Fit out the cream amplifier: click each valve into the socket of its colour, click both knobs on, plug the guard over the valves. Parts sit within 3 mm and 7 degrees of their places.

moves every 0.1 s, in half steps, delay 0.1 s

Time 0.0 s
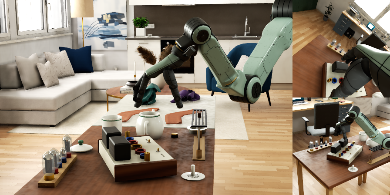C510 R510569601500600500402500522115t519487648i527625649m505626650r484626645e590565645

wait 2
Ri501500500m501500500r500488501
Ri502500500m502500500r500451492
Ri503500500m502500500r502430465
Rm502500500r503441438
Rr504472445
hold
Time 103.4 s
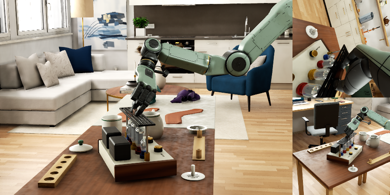C510 R492584647453587488527501404022t519528648i519587650m508552587r486549578e590547690

R500458500t500494500i500503500
R506444500
R514432503t500493500i500504500m500500501r500500501
R524428507t500493500i500505500
R532442510t500493500i500506500m500500502r500500502
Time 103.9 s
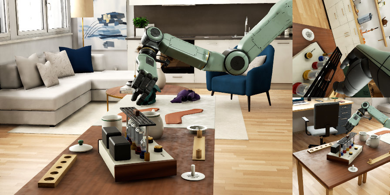C510 R494569648453587488527501404031t519522648i520591650m508552588r486549578e589546690

R539462512
R535486510
R524504507
R511508503
hold
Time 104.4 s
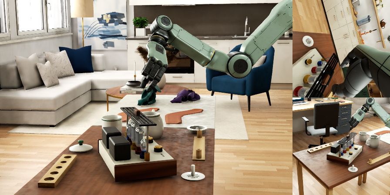C510 R502563650453587488527501404039t519516648i520596650m508552590r486549580e593549691

R500502500
hold
Rt500502500i500498500
R492504497t500501500i500499500
R482510493t500505500i500496500m500500499r500500499
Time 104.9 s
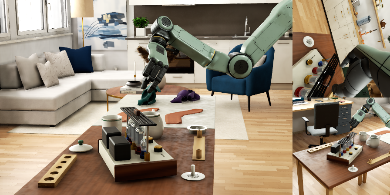C510 R501563650453587488527501404038t519517648i520595650m508552590r486549580e592549691

R472520488t500501500i500499500m499500500r500499500
R466532488
R470546490t500504500i500496500m500500499r500500499
R477554491t500500501i500499500m501500500r500501500
R487550496t500501500i500499500
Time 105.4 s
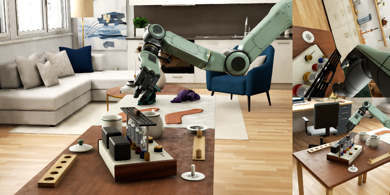C510 R494574647454588488527501404032t519521648i520591650m508552589r486549579e589546690

R496542499t501505500i501495500m500500499r500500499
R500532500t500503500i500497500m499500501r500499500
R500522500t500504500i500496500
R501516501t500503500i500496500m500500501r500500501
R501514501t500504500i500496500
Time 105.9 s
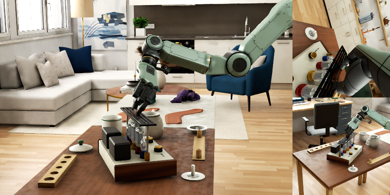C510 R493582647453588488527501404026t519525648i520587650m508552590r486548579e591548690

R500508500i500496500
Rt500503500i500496500
R500500500t500504500i500496500
Rt500499500i499500500
Rt500503499i500496499m500500499r500500499
Rt501507498i501492498m500500496r500500496
Rt501510498i502490498
Rm500500496r500500496
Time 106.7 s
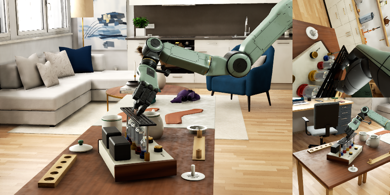C510 R493583647453587488527501404021t520528648i520583650m508552587r486549577e591548690

Rm500500496r500500497
Rm500500496r500500497
Rm500500496r500501497
R496500499m500500496r500501497
R492500497
